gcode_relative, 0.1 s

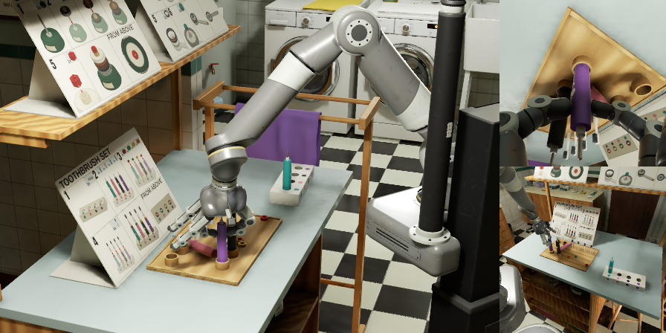R 374 440 952, 32 -12 -94, 35 94 0, 20, tips 0 -25 157, 30 119 162, 0 19 159, -30 119 162. Camera -1173 1296 1867, 79 -48 -38, -52 -86 0

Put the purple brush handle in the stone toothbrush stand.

G91 G1 X-0.2 Y-0.3 Z1.7 A0.0 B0.0 C0.0 S4.3
M100 (index) 0.0 -2.5 1.9
M100 (ring) 0.0 -2.5 1.9
